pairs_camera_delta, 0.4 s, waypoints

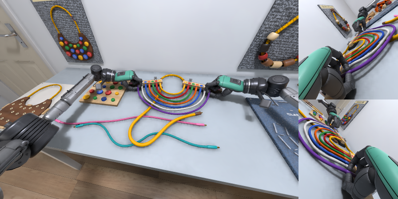R 289 -30 532, -42 39 82, -76 -65 -8, 0, tips 16 37 106, 18 56 109, 7 45 63, -10 43 55, -22 42 51. L -56 -63 590, 60 54 59, -79 47 39, 0, tips 18 -38 106, 20 -56 109, 6 -45 63, -10 -43 56, -22 -42 51. Base. Head 10 27. Camera 379, -5 -72 -69

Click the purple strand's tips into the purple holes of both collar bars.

R: position x=+0 y=+1 z=+0 rotation rx=+0.0 ry=+0.0 rz=+0.0 grip=+8 thumb thumb_x=+1 thumb_y=-6 thumb_z=+1 index index_x=-1 index_y=+7 index_z=-1 middle middle_x=+0 middle_y=-1 middle_z=+8 ring ring_x=+0 ring_y=-2 ring_z=+8 little little_x=+2 little_y=-3 little_z=+8 | L: position x=+0 y=+1 z=+1 grip=+7 thumb thumb_x=-1 thumb_y=+6 thumb_z=+1 index index_x=-2 index_y=-7 index_z=-2 middle middle_x=+0 middle_y=+3 middle_z=+10 ring ring_x=+0 ring_y=+3 ring_z=+10 little little_x=+1 little_y=+3 little_z=+9 | base forward=+0 left=+0 turn_left=+0.0 | head pan=+0.1 tilt=+0.0
